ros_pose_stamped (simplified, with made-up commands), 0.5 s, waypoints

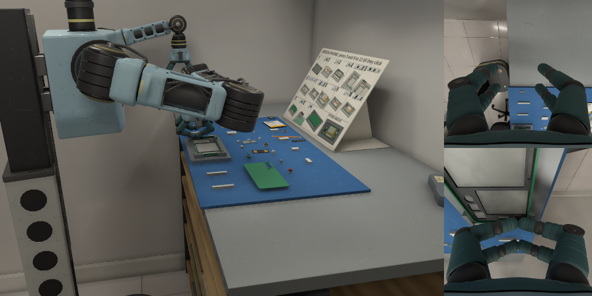R 353 92 31, 8 41 -91, -98 19 0, 0, tips 19 -7 109, 19 8 109, -19 6 108, -19 -6 108. L 419 455 137, 0 -1 -100, 98 -19 0, 58, tips 19 37 131, 19 -38 131, -19 -38 131, -19 37 131. Base. Camera 2 -1026 401, 35 88 -33, 93 -37 -1
right_pose: {position: {x: 0.3527, y: 0.0918, z: 0.0306}, orientation: {x: -0.623, y: 0.752, z: 0.137, w: 0.167}}
right_gripper: {position: 0.0000}
right_thumb: {thumb_x: 0.0186, thumb_y: -0.0068, thumb_z: 0.1091}
right_index: {index_x: 0.0186, index_y: 0.0078, index_z: 0.1092}
right_middle: {middle_x: -0.0186, middle_y: 0.0063, middle_z: 0.1082}
right_ring: {ring_x: -0.0186, ring_y: -0.0059, ring_z: 0.1084}
left_pose: {position: {x: 0.4195, y: 0.4553, z: 0.1375}, orientation: {x: 0.770, y: 0.638, z: -0.003, w: 0.005}}
left_gripper: {position: 0.0584}
left_thumb: {thumb_x: 0.0188, thumb_y: 0.0370, thumb_z: 0.1309}
left_index: {index_x: 0.0186, index_y: -0.0376, index_z: 0.1307}
left_middle: {middle_x: -0.0186, middle_y: -0.0377, middle_z: 0.1309}
left_ring: {ring_x: -0.0186, ring_y: 0.0373, ring_z: 0.1309}
base: {forward: 0.0000, left: 0.0000, turn_left: 0.000}

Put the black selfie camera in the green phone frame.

right_pose: {position: {x: 0.3530, y: 0.0921, z: 0.0311}, orientation: {x: -0.624, y: 0.751, z: 0.137, w: 0.167}}
right_gripper: {position: 0.0039}
right_thumb: {thumb_x: 0.0186, thumb_y: -0.0098, thumb_z: 0.1091}
right_index: {index_x: 0.0186, index_y: 0.0110, index_z: 0.1093}
right_middle: {middle_x: -0.0186, middle_y: 0.0095, middle_z: 0.1086}
right_ring: {ring_x: -0.0186, ring_y: -0.0095, ring_z: 0.1087}
left_pose: {position: {x: 0.4195, y: 0.4553, z: 0.1375}, orientation: {x: 0.770, y: 0.638, z: -0.002, w: 0.004}}
left_gripper: {position: 0.0588}
left_thumb: {thumb_x: 0.0188, thumb_y: 0.0372, thumb_z: 0.1310}
left_index: {index_x: 0.0186, index_y: -0.0372, index_z: 0.1307}
left_middle: {middle_x: -0.0186, middle_y: -0.0373, middle_z: 0.1309}
left_ring: {ring_x: -0.0186, ring_y: 0.0380, ring_z: 0.1311}
base: {forward: 0.0001, left: 0.0001, turn_left: -0.001}
